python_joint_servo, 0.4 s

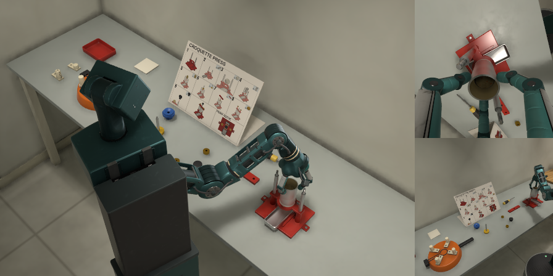R joints 101 47 80 -21 -92 -154, -62 -546 178, 0 0 -100, 70 72 0, 53, tips 0 -35 152, 30 17 152, -31 18 153. Torso joints 632. Base. Camera -815 217 1537, 59 -34 -73, -51 -86 -1
arm.servo_j([1.755, 0.817, 1.399, -0.366, -1.603, -2.683])
arm.gripper.move(0.053)
arm.move_thumb(0.000, -0.035, 0.152)
arm.move_index(0.030, 0.017, 0.152)
arm.move_middle(-0.031, 0.018, 0.153)
torso.move(0.632)
base.move(0.000, 0.000, 0.000)

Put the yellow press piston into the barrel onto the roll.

arm.gripper.move(0.062)
arm.move_thumb(0.000, -0.039, 0.152)
arm.move_index(0.034, 0.020, 0.152)
arm.move_middle(-0.034, 0.020, 0.153)
